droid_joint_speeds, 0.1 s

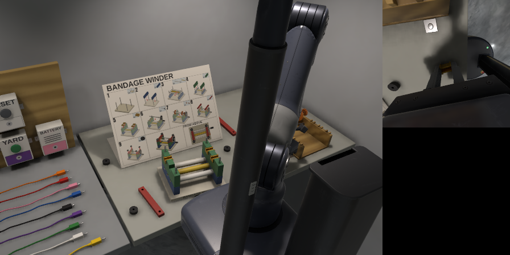R joints 53 48 110 0 21 24, 269 -277 15, 0 0 -100, -98 -21 0, 27. Torso joints 582. Base. Camera -409 462 851, 71 -39 -59, -46 -89 4

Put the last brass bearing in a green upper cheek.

[-0.02, -0.26, 0.06, 0.00, 0.20, 0.03, 1.00, 0.001, 0.000, 0.000, 0.00]
